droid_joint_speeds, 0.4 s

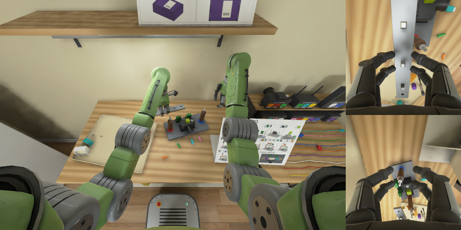R joints 10 30 51 35 112 158 -82, 623 -287 1081, 1 1 -100, -100 -7 -1, 41, tips 19 -28 146, 18 29 147, -18 28 146, -18 -28 146. L joints -15 21 64 22 51 -136 83, 601 57 1029, 1 0 -100, -95 -30 -1, 33, tips 19 24 146, 18 -25 146, -18 -25 146, -18 24 146. Torso joints 777. Base. Head 0 52. Camera 111 -2 1616, 61 0 -79, 0 -100 0

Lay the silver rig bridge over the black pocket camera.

[0.00, 0.00, 0.06, -0.07, 0.02, -0.02, 0.01, 0.67, 0.000, 0.000, 0.000, 0.000, 0.000, 0.000, 0.000, 0.000, 0.000, 0.000, 0.000, 0.000, -0.40, 0.50, -0.35, -0.19, -0.08, 0.12, 0.30, 0.86, 0.000, 0.000, 0.000, 0.000, 0.000, 0.000, 0.000, 0.000, 0.000, 0.000, 0.000, 0.000, -0.009, 0.000, 0.000, 0.000, 0.00, 0.00]
